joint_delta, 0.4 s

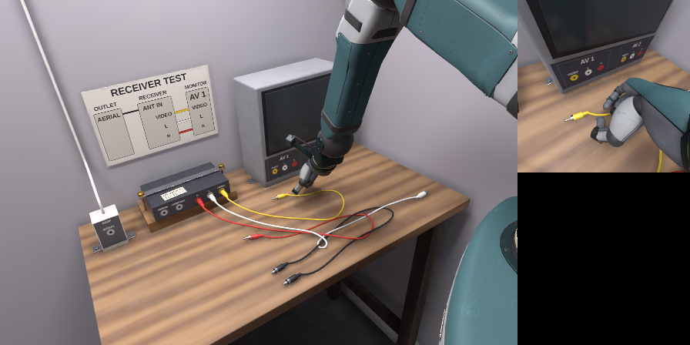R joints 34 59 101 -14 57, 571 -303 25, 43 32 -84, 19 -95 -26, 11, tips 17 28 106, 17 65 108, 6 43 74. Torso joints 717. Camera 151 368 568, 54 -66 -52, -80 -59 -8

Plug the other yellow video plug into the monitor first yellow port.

R469561508251497500t500499500i499500500m500500499
